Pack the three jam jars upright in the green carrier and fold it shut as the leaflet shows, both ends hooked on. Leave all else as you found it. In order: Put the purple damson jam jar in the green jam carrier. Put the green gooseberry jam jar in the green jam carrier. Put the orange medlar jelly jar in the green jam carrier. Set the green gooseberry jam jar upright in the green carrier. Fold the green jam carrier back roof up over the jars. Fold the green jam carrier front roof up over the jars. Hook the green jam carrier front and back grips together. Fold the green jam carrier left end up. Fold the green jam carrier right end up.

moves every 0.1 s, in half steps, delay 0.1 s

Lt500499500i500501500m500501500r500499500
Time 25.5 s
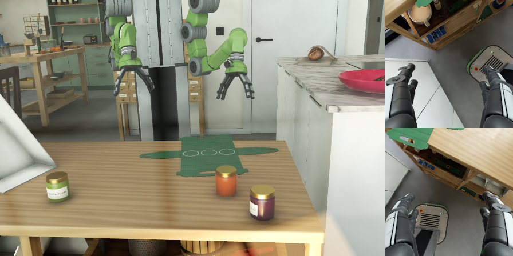C517 R441570618514591460408496461126t518426647i518574647m482574647r482426647e411548708 L546583635491595469421512560126t518574647i518426647m482426647r482574647e511559709

R500500489497502501500t500506500i500494500m500494500r500506500 L507500499500502496500t500494500i500506500m500506500r500494500
R501498472493506501500t500512500i500489500m500489500r500511500e505522478 L517500496500504489500t500488500i500512500m500512500r500488500e501498498
R502502449484510502500i500489500m500489500r500511500e505530467 L534500492501508481500t500488500i500512500m500512500r500488500e508500490
R504508428475514507500t500509499i500489499m500489499r500511499 L548502488501512472500t500491500i500511500m500511500r500489500
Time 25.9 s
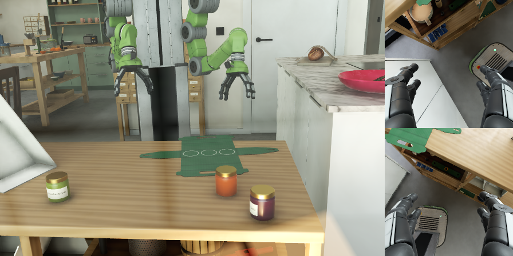C517 R441570614512589456407494463115t518435647i518566647m482566647r482434647e411550706 L548583634495595469423516562115t518565647i518435647m482435647r482565647e511559709

R505518424471516512500t500506500i500489500m500489500r500511500 L558502485503514467500t500494500i500511500m500511500r500489500
R511524433467516512500t500506500i500491500m500491500r500509500 L562502487504516465500t500495500i500504500m500504500r500496500
R513524436465514511500t500506500i500495500m500495500r500505500 L561502489506518464500t500495500i500504500m500504500r500496500
R518516432464514509500t500503500i500499500m500499500r500501500 L558502490508516464500t500499500
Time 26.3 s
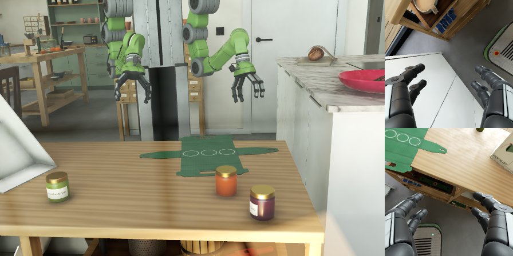C517 R442573600501580440405482475096t518442647i518555647m482555647r482445647e410556700 L560584632512595471434529569097t518557647i518445647m482445647r482555647e513560706

R519500419466514503500t500505501i500485500m500485500r500515500 L558500491508516464500t500495501i500517500m500517500r500483500
R517486407468514500500t500498500i500499500m500499500r500501500 L556500491510518465500t500501500i500502500m500502500r500498500
R511474401471514497500t500501500i500497500m500497500r500503500 L554500490512518466500t500498500i500503500m500503500r500497500
R504464398474514494500t500501500i500506500m500506500r500494500 L551500491512518466500t500499499i500494499m500494499r500506499
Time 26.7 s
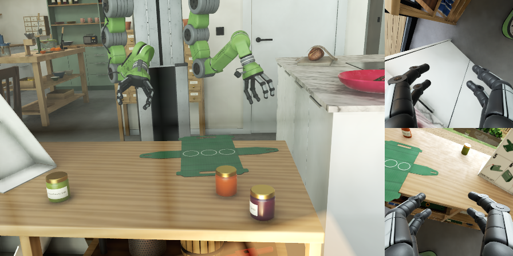C517 R446573579490561422404475493085t518446647i518547647m482547647r482453647e413561691 L575584629535590475456539581085t518554647i518453647m482453647r482547647e515560704

R497456399476514494500t500502500 L549498492514518467500
R491452403478514495500 L545494491514518467500
R483450406478514495500 L543494490516518468500
R476448408478514495500 L543492490516518468500
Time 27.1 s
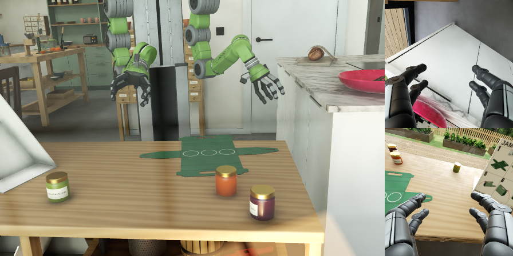C517 R445563557483549414403478507087t518448647i518551647m482551647r482449647e422562676 L586584627552582479477538589088t518552647i518448646m482448646r482552646e516561702

R472450410476514496500 L540490488515518469500
R470456412475516498500 L538488488515518469500
R469476418470514500500 L537486485515518469500
R472500428464508502500 L533486483517518470500
